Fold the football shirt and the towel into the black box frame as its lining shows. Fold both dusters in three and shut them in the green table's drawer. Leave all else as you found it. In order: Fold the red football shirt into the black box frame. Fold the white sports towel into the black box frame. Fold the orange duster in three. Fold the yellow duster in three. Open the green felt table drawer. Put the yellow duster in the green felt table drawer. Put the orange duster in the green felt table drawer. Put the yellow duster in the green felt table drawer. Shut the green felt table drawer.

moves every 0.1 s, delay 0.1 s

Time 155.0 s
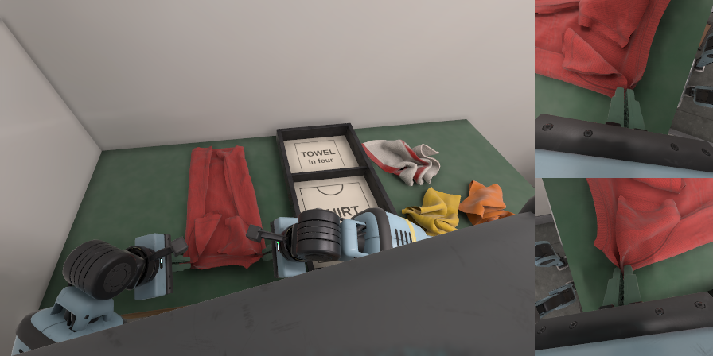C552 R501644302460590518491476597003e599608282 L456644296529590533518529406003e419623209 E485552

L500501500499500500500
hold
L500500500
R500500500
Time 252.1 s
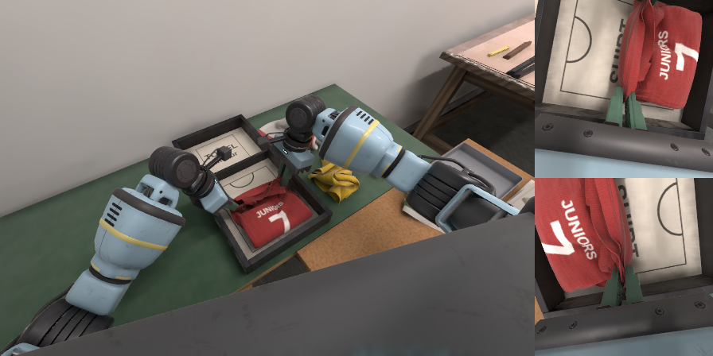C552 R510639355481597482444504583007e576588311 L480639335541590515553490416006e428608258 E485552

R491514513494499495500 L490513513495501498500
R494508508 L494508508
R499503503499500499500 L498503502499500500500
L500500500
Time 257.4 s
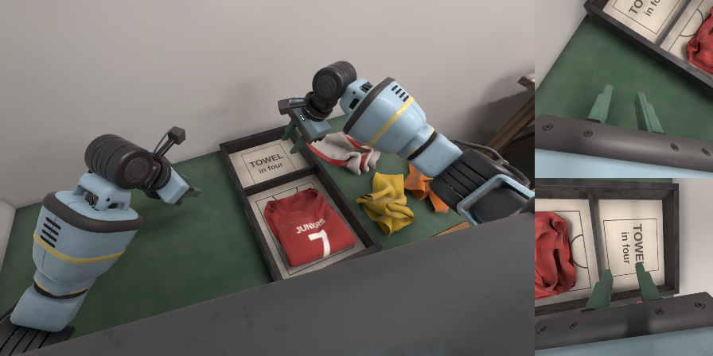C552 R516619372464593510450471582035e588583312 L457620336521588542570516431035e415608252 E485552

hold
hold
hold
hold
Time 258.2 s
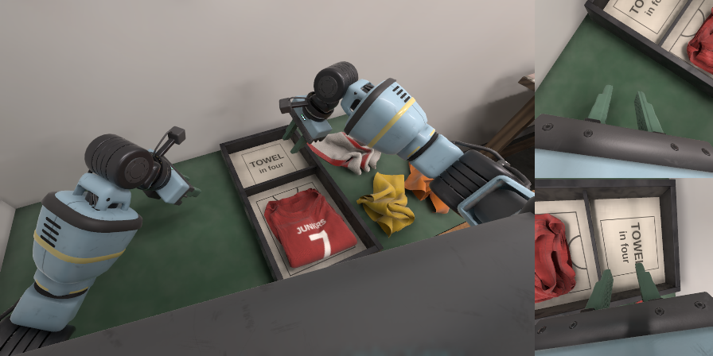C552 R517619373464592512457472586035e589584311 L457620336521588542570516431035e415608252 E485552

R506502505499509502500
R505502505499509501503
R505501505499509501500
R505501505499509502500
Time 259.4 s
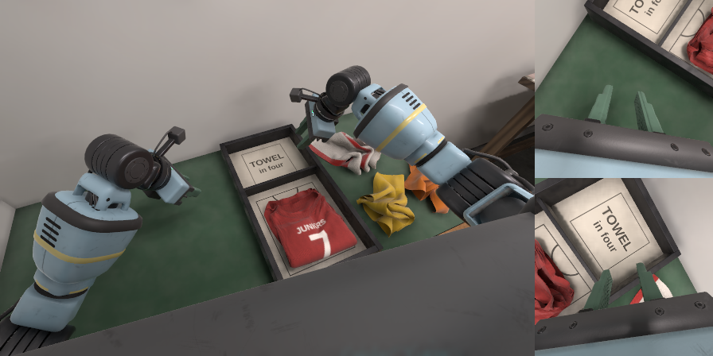C552 R524621380465591523498475597038e592586308 L457620336521588542570516431035e415608252 E485552

R506501506499509502500
R506502506499509501500
R506501505499509501500
R505501505499509502500
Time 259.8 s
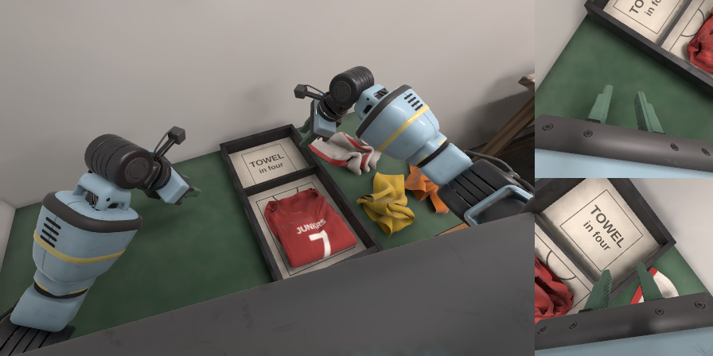C552 R527622383466590525512477597038e592587308 L457620336521588542570516431035e415608252 E485552

R506502505499509502500
R506502505499509501500
R506502505499510501500
R506501505499510502500
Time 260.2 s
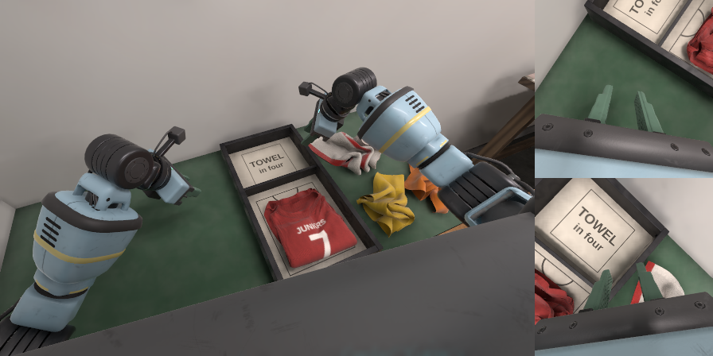C552 R529622385467590529526479594038e592587307 L457620336521588542570516431035e415608252 E485552

R506502505499509502500
R506501505499509501503
R505501505499509501500
R506501505499509501500
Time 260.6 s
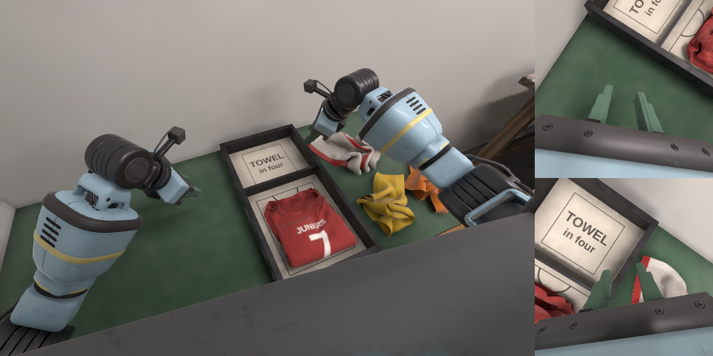C552 R532623387469590532540482590041e592588307 L457620336521588542570516431035e415608252 E485552

R506502505499509502500
R506502505499509502500
R506502505499509501500
R506501505499509501500
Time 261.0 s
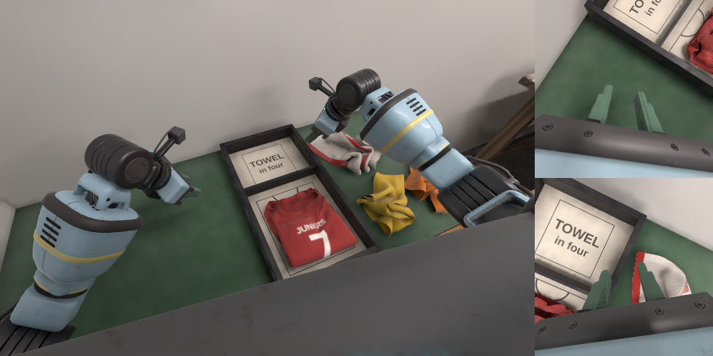C552 R535624389472589535552484584041e592588307 L457620336521588542570516431035e415608252 E485552

R506501505498509502500
R506502505498509502500
R506502505499509501500
R505502505499510501500
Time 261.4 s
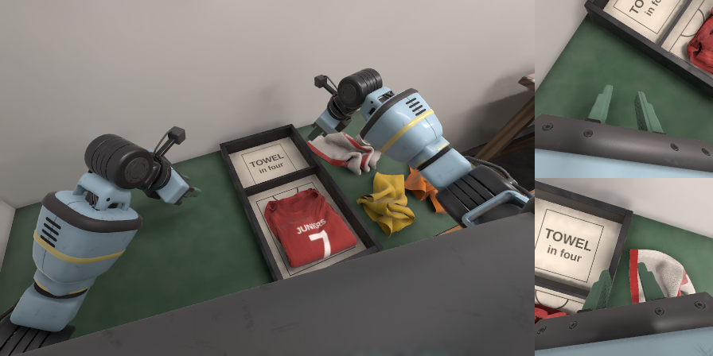C552 R537624392474590536564488576041e592589307 L457620336521588542570516431035e415608252 E485552

R505506507499513502500
R505510509498516503500
R505512509498517503500
R505511510498518503500
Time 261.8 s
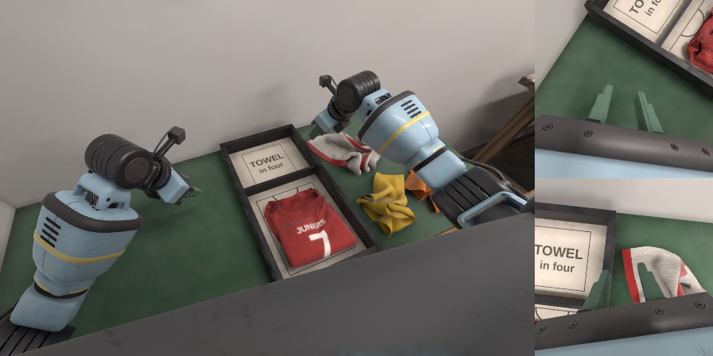C552 R540627395479590539579492561041e589590307 L457620336521588542570516431035e415608252 E485552

R505511510498518503500
R505511510498518503500
R505511509498518503500
R505511508498516502500
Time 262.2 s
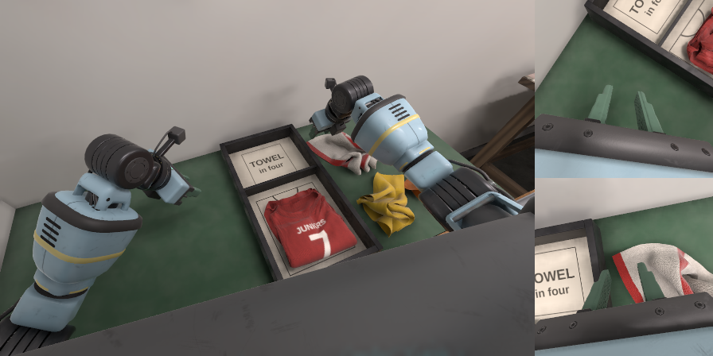C552 R542632399485590541593498538041e583591308 L457620336521588542570516431035e415608252 E485552

R503506505499510501500
hold
hold
hold
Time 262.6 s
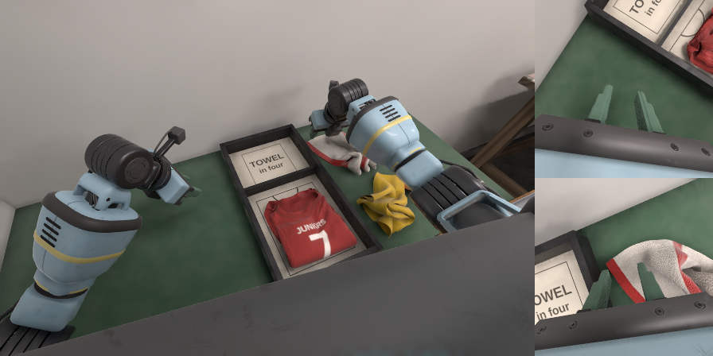C552 R543634401489591541597500526041e582591308 L457620336521588542570516431035e415608252 E485552

R498507502
R495514503
R494517503
R495516504
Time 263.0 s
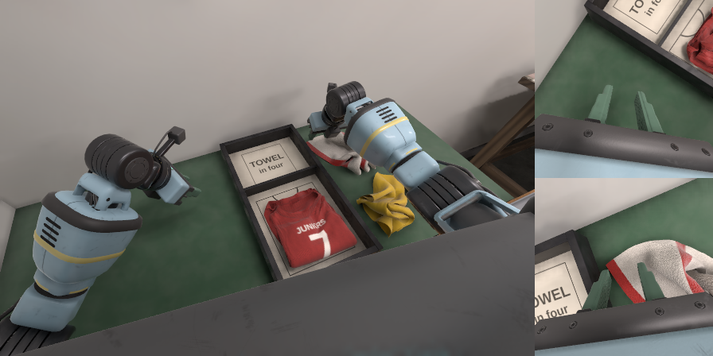C552 R542638402489591541596500526041e580591309 L457620336521588542570516431035e415608252 E485552

R495516504
R496514503
R497509502
hold
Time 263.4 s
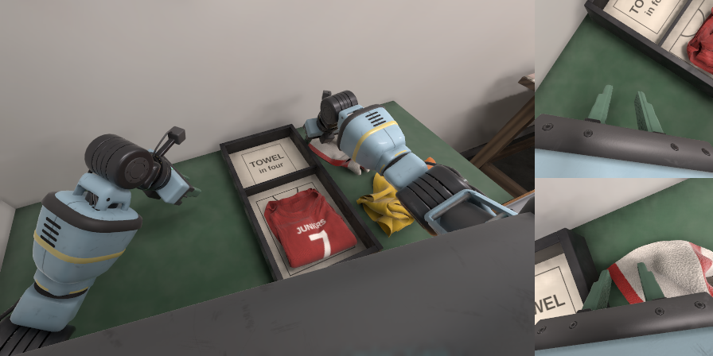C552 R540644403489591541596500526041e575591309 L457620336521588542570516431035e415608252 E485552

hold
hold
R500501499
R500502500
R501503500
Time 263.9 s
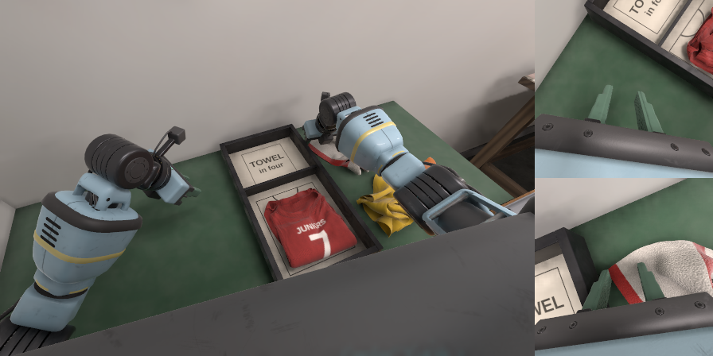C552 R539645403489591541596500526041e575591309 L457620336521588542570516431035e415608252 E485552

R500503500
R500504500
R500504500
R500503500
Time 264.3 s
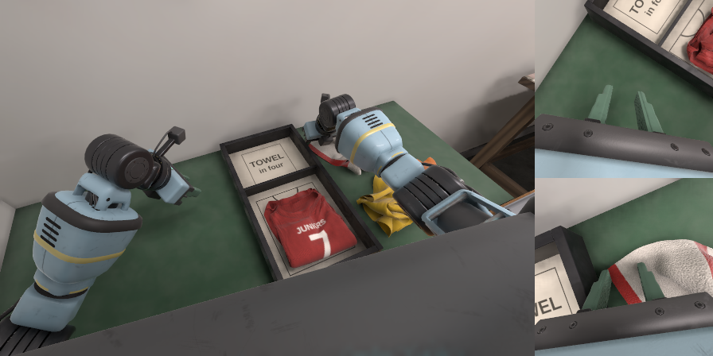C552 R540646404489591541596500526041e574592309 L457620336521588542570516431035e415608252 E485552

R500504500
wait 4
R500504500
hold
hold
hold
R500504500499500501496
R501504500
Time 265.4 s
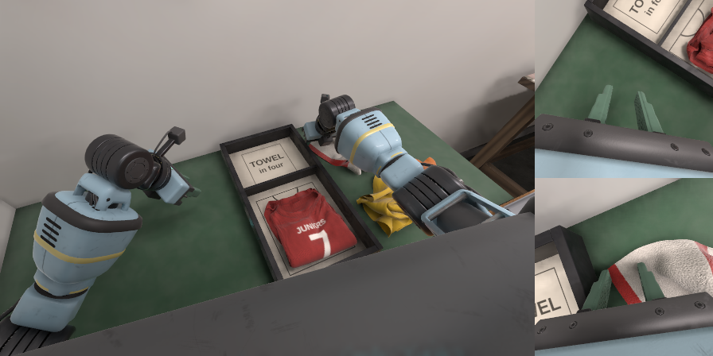C552 R540647404489591541597500526040e574592310 L457620336521588542570516431035e415608252 E485552

R501504500500500500492
R501503500
R501503500499500500495
R501504500
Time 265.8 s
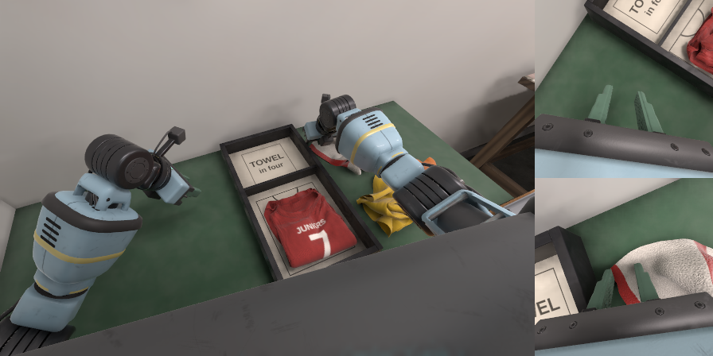C552 R540647404489591541597500526028e574591310 L457620336521588542570516431035e415608252 E485552

R501504500500500500495
hold
R501504500499500500495
R502504500
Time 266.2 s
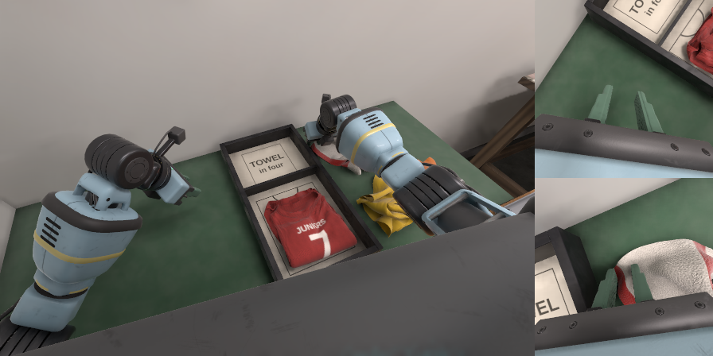C552 R541647404489591541597500526019e574591310 L457620336521588542570516431035e415608252 E485552

R502504500500500500495
hold
R501504500499500500495
R502504500
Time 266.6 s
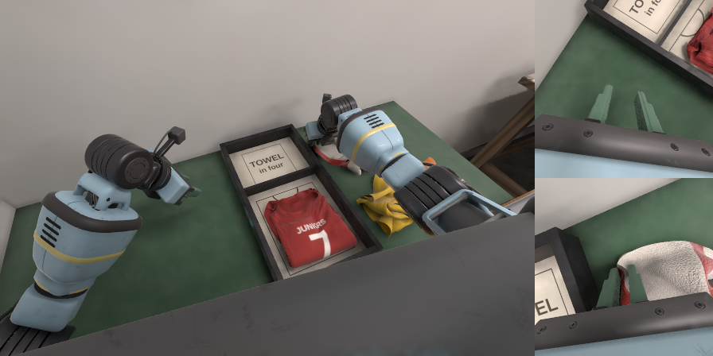C552 R541647404489591541597500526011e575591310 L457620336521588542570516431035e415608252 E485552

R502504500500500500496
hold
R502504500499500500495
R502504500499500500495
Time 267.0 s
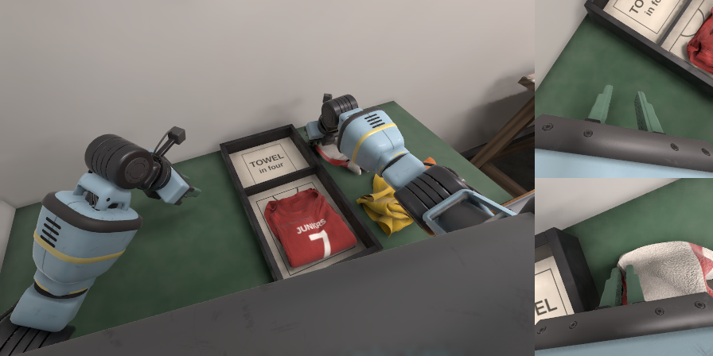C552 R541647404489590541596500526005e575591310 L457620336521588542570516431035e415608252 E485552

R502504500
hold
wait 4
R506490498501500500500
R510475496502500501500
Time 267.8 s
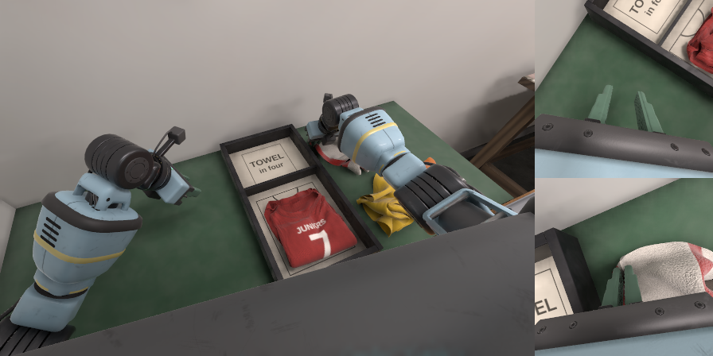C552 R542646404489591541596500527005e577592309 L457620336521588542570516431035e415608252 E485552

R511466495503500501500
R510466495503500501500
R509468495503500501500
R509467495503500501500
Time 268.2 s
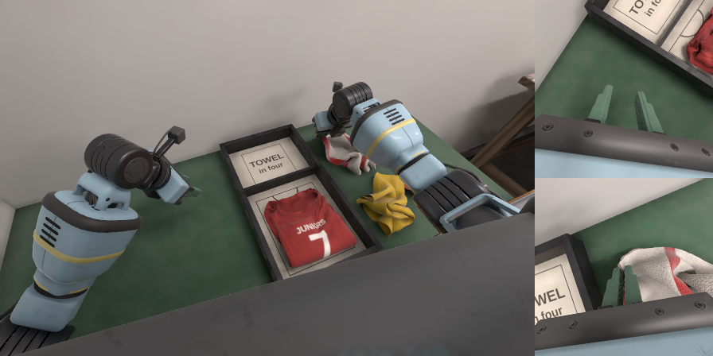C552 R546632402488588545596500527005e586592307 L457620336521588542570516431035e415608252 E485552

R510467495503500501500
R510468495502500501500
R510467495502500501500
R509466496503500501500
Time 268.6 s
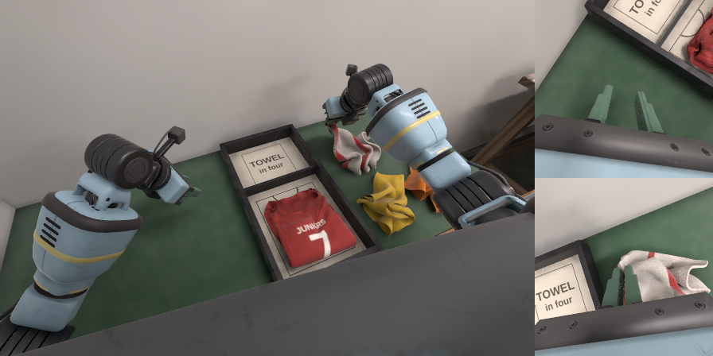C552 R551618400486586549596500527005e593589306 L457620336521588542570516431035e415608252 E485552

R508465495505500501500
R507463495507499502500
R506462494508499502500
R506462494508499502500
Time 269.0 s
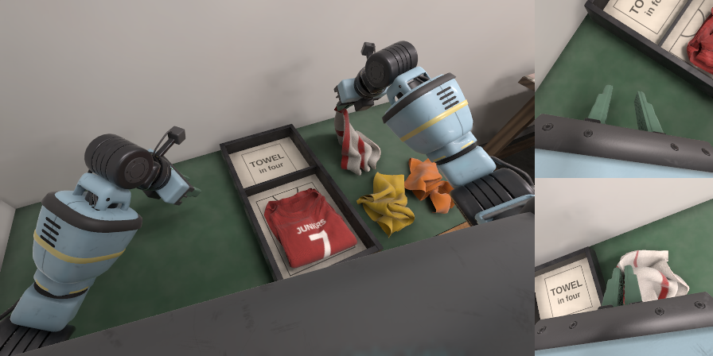C552 R554602398484581556596500527005e599587304 L457620336521588542570516431035e415608252 E485552

R506461495508499503500
R506461495508498503500
R507461495508498502500e514490498
R506462495508499502500e513489498
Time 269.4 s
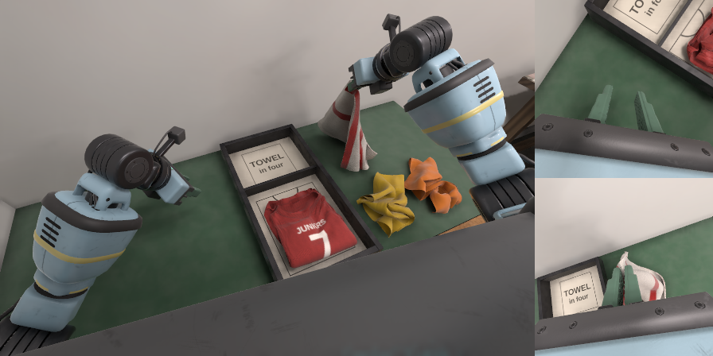C552 R557585395480573565596500529005e605584303 L457620336521588542570516431035e415608252 E485552

R506461495508499502500
R505462494508498502500
R500465493507498503500
R496466493508498503500
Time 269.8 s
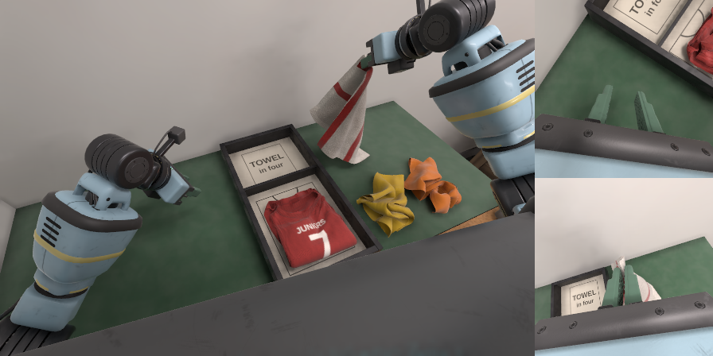C552 R559568392476564573595500531005e609580303 L457620336521588542570516431035e415608252 E485552

R493466493508498503500
R493467493508497503500
R493467493508497503500
R493467493507498503500
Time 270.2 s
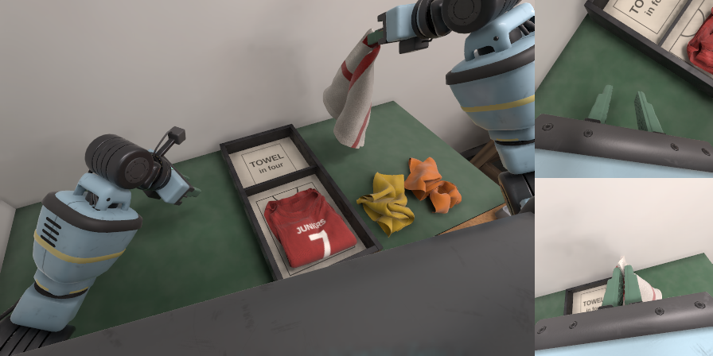C552 R557553389471554579594500535005e609577304 L457620336521588542570516431035e415608252 E485552

R493467493507498503500
R493467493508497503500
R493467493508497503500
R494470493507498503500
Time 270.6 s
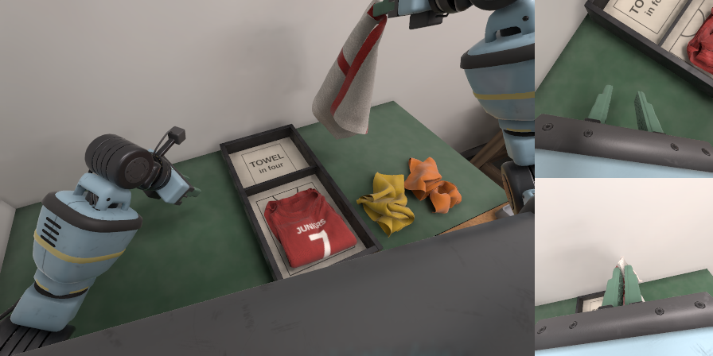C552 R554539386466543583592500538005e608574306 L457620336521588542570516431035e415608252 E485552

R496481495505499502500
hold
hold
hold
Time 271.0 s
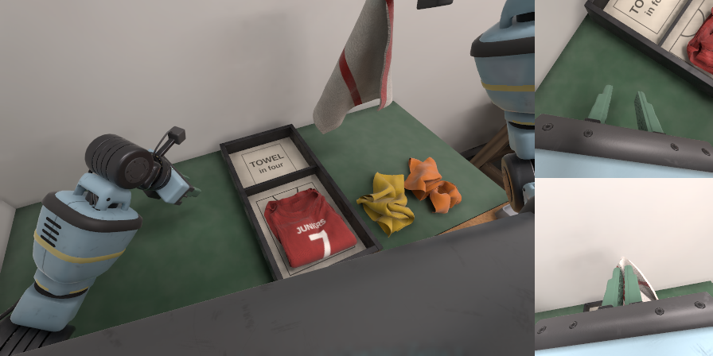C552 R552532384464537585592500539005e608573307 L457620336521588542570516431035e415608252 E485552

hold
hold
hold
hold
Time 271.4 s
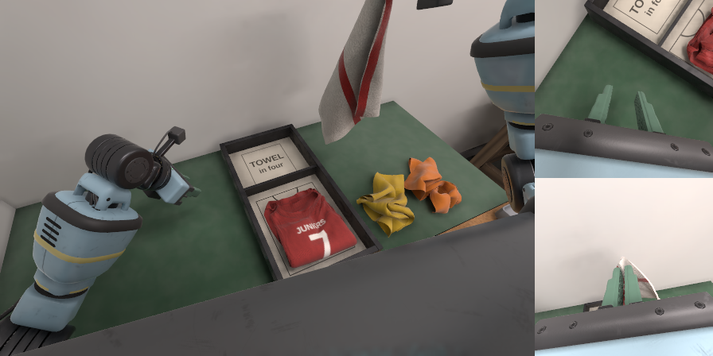C552 R552532384464538585592500539005e608573307 L457620336521588542570516431035e415608252 E485552

hold
hold
hold
hold
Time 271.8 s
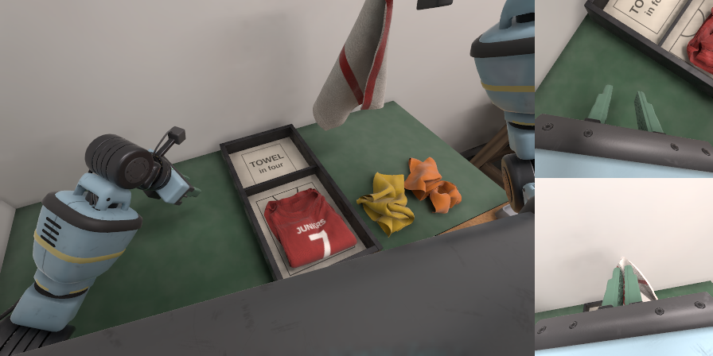C552 R552532384464538585592500539005e608573307 L457620336521588542570516431035e415608252 E485552

hold
hold
hold
hold
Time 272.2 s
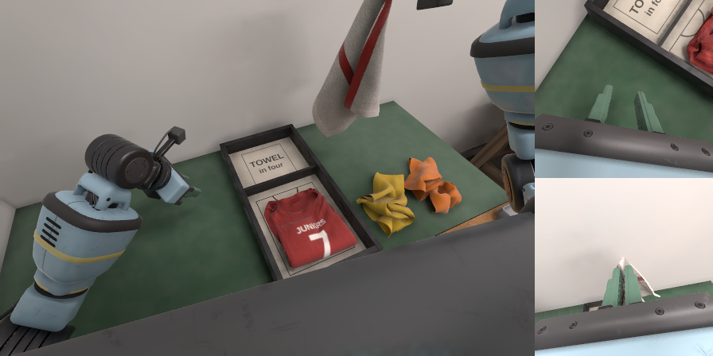C552 R552532384464538585592500539005e608573307 L457620336521588542570516431035e415608252 E485552

hold
hold
hold
hold
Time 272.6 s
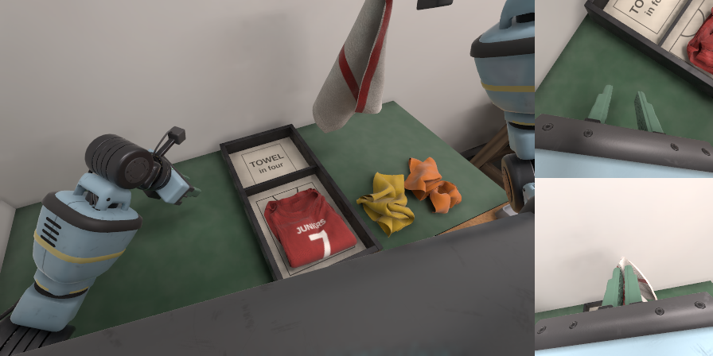C552 R552532384464538585592500539005e608573307 L457620336521588542570516431035e415608252 E485552

hold
hold
hold
hold
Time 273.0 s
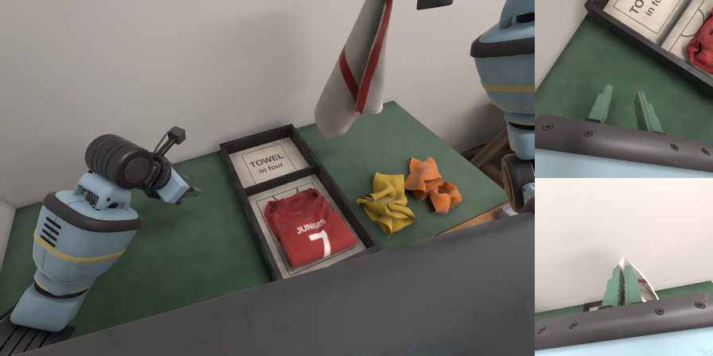C552 R552532384464538585592500539005e608573307 L457620336521588542570516431035e415608252 E485552

hold
hold
R489499496501499500500 L508495499504499496500
R479499492501498501500 L516491499508497492503
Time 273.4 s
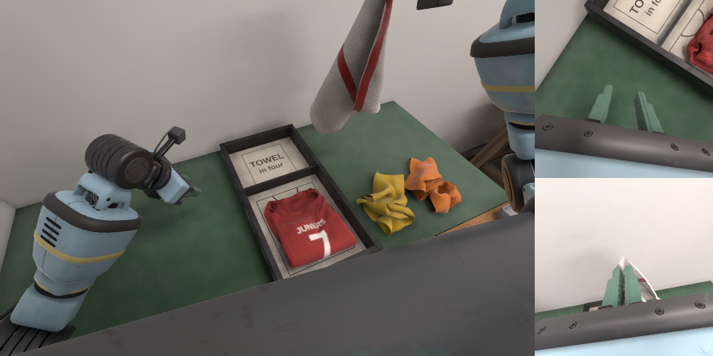C552 R552532384464538585592500539005e608573307 L457620336521588542570516431035e415608252 E485552

R474499489501497501500 L519489499510497491500
R474499489502497501500 L519489499510497491500
R475499490502498501500 L520489499510497491500
R475500490501497501500 L520489499510497490500
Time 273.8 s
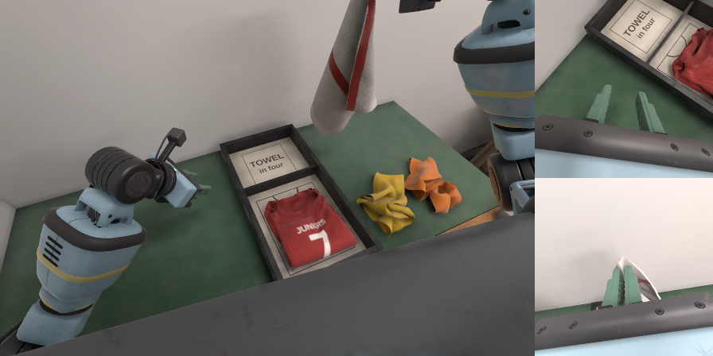C552 R541532379460535585590500543005e602575310 L466615336531577556576516437038e419614246 E485552

R475499490502497501500 L519489498510497490500
R475499489502498501500 L518489498510497491500
R475499489502498501500 L519489498510497491500
R475499490501497501500 L519489498510497491500
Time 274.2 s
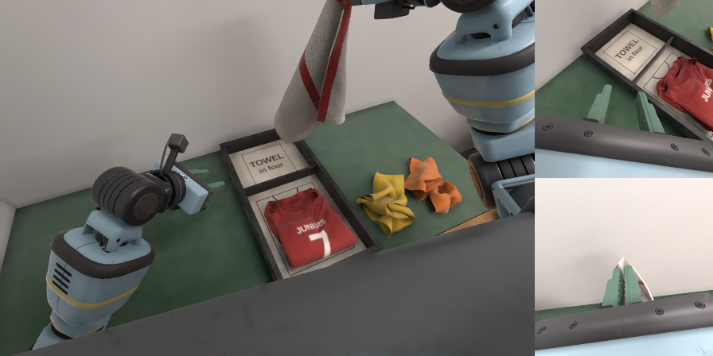C552 R530531375457532584589500546005e596576312 L474610335538563568581514443038e425618239 E485552

R475499490501497501500 L518489498510497491500
R475499490502498501500 L518488499510497491503
R475499490502498501500 L518488498510497491500
R475499490502497501500 L518488498510497490500
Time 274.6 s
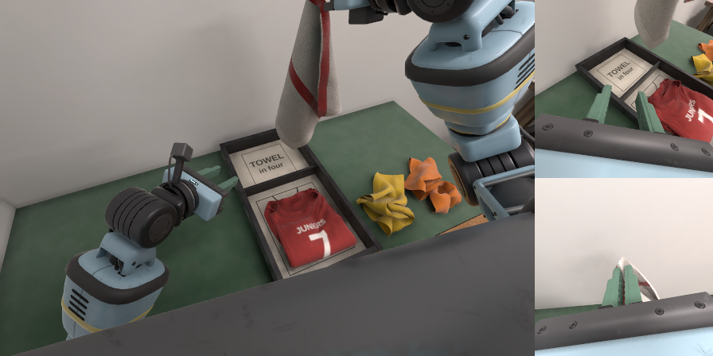C552 R519531370453530583587500549005e589577314 L482605334541546578585511449041e431622232 E485552

R475499490502497501500 L518487501510497491500
R475499490501497501500 L518486504510497491500
R476499490501498501500 L517486505510497491500
R475499489502498501500 L516486505510497491500
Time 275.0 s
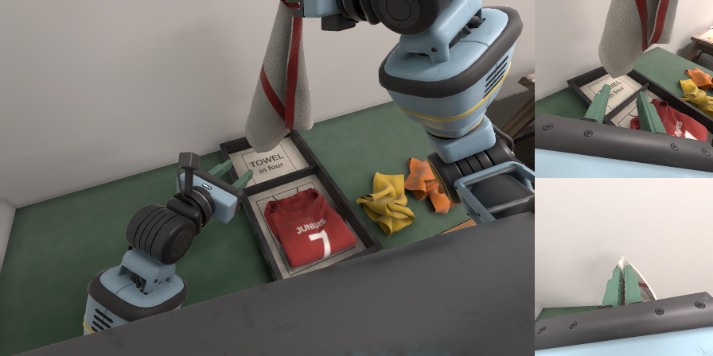C552 R509531366450527582585500552005e584577316 L489599335543530585588506453041e438624229 E485552

R475499489502497501500 L517486505510497490500
R477500490 L516487504509498491500
R486500494501499500500 L510491502506499495500
L503497501
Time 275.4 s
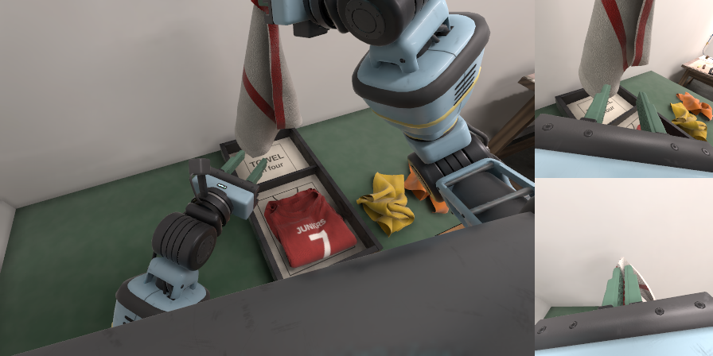C552 R498530361447525581584500555005e575577317 L496593337542510590591500458041e448625225 E485552

hold
hold
R500500500
hold
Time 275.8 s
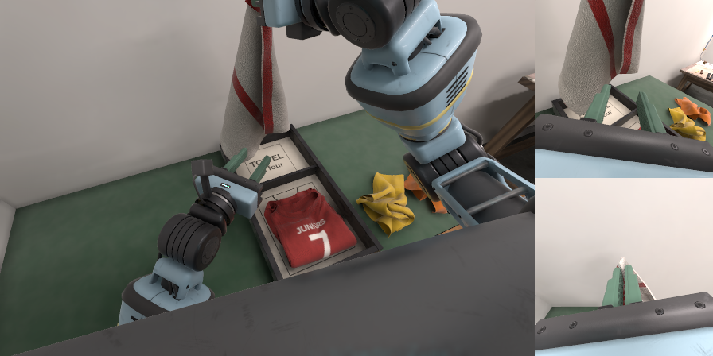C552 R498530361447525581584500555005e575577317 L496593337542509590591500458041e448625225 E485552

hold
hold
hold
hold
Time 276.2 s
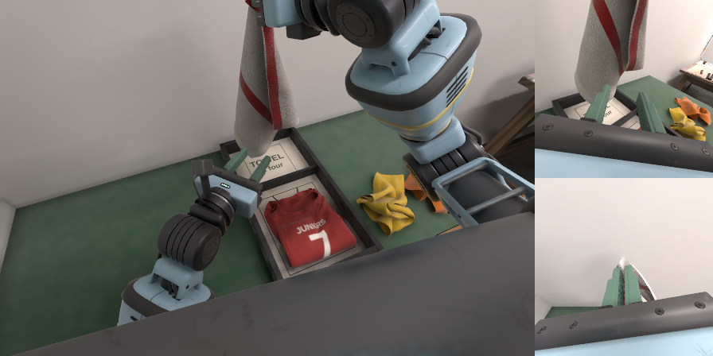C552 R498530361447525581584500555005e575577317 L496593337542509590591500458041e448625225 E485552

hold
hold
hold
hold
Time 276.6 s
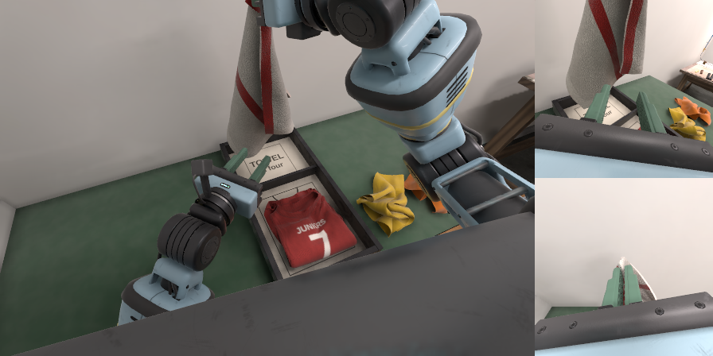C552 R498530361447525581584500555005e575577317 L496593337542509590591500458041e448625225 E485552

hold
hold
hold
hold
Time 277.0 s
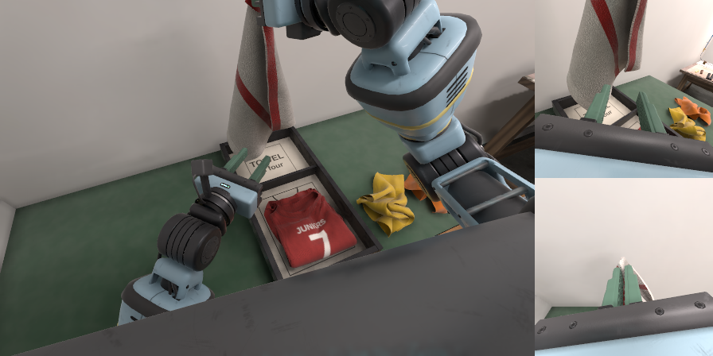C552 R498530361447525581584500555005e575577317 L496593337542509590591500458041e448625225 E485552

hold
hold
hold
hold
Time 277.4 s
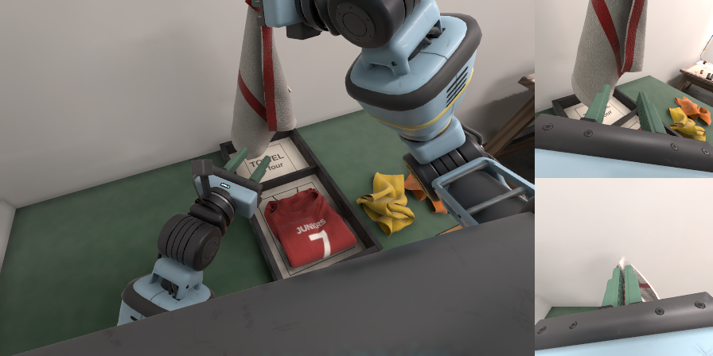C552 R498530361447525581584500555005e575577317 L496593337542509590591500458041e448625225 E485552

hold
hold
hold
hold
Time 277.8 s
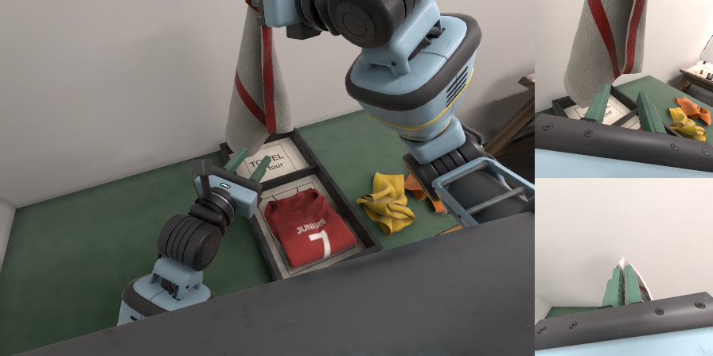C552 R498530361447525581584500555005e575577317 L496593337542509590591500458041e448625225 E485552

hold
hold
hold
hold
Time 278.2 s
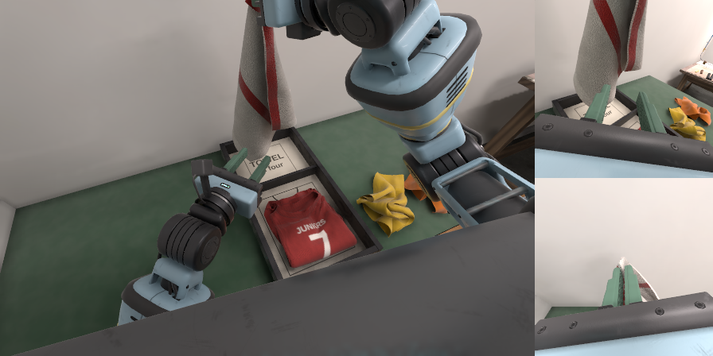C552 R498530361447525581584500555005e575577317 L496593337542509590591500458041e448625225 E485552

hold
hold
hold
hold
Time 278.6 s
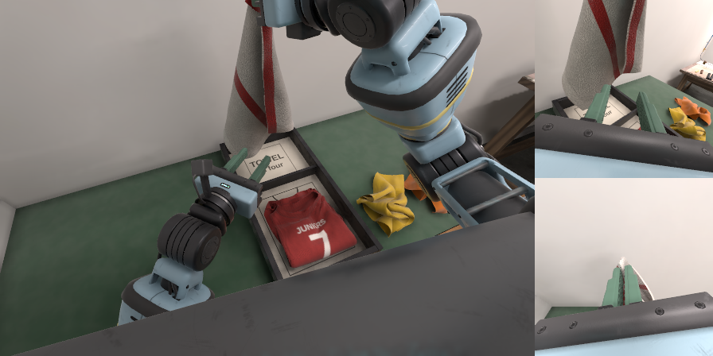C552 R498530361447525581584500555005e575577317 L496593337542509590591500458041e448625225 E485552

hold
hold
hold
hold
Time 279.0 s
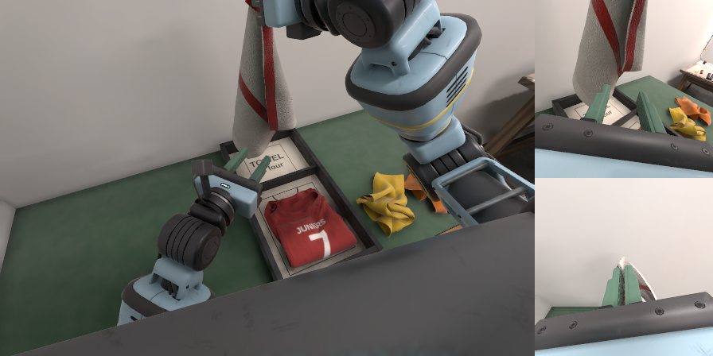C552 R498530361447525581584500555005e575577317 L496593337542509590591500458041e448625225 E485552

hold
hold
hold
hold
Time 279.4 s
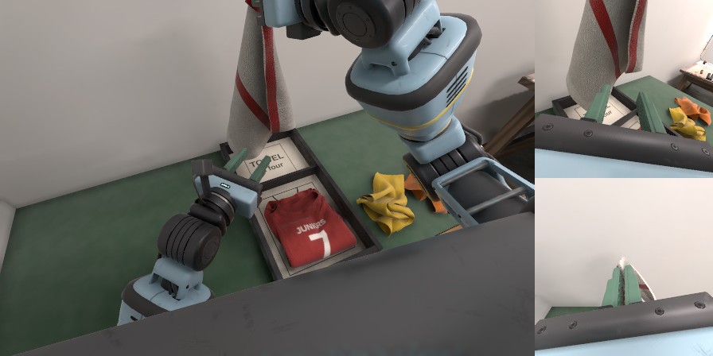C552 R498530361447525581584500555005e575577317 L496593337542509590591500458041e448625225 E485552

hold
hold
hold
hold
